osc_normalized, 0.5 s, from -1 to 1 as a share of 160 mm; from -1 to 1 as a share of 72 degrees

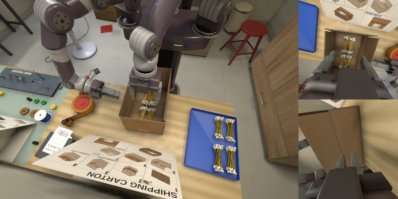R 404 -185 97, -2 94 -33, -2 -33 -94, 20. L 462 -24 227, 15 0 -99, 0 -100 0, 80. Base. Camera 710 46 680, -47 -11 -88, -20 98 -1

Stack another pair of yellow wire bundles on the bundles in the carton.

[0.000, 0.003, 0.001, 0.000, 0.000, 0.000, 0.57, -0.051, 0.676, 0.143, 0.001, 0.001, 0.009, -0.79, 0.000, 0.000, 0.000]
